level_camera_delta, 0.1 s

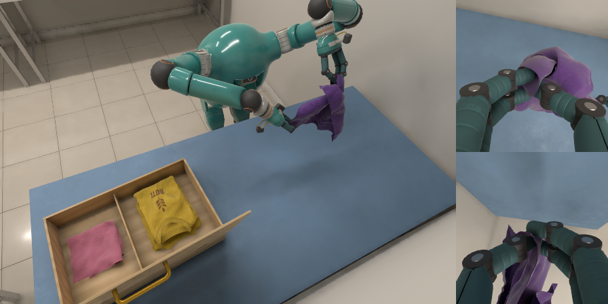R 286 751 649, 76 64 9, -31 23 92, 0, tips 0 -1 142, 12 2 143, -12 6 146. L 402 570 719, 38 73 -57, -82 -1 -57, 0, tips 0 5 143, 12 -5 145, -12 -7 145. Base. Camera 1030, 4 82 57, 100 -5 0

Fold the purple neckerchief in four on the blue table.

R485479494491504509500t500521485i500484491m500480488 L505499501503497503500t500479486i500518490m500519490
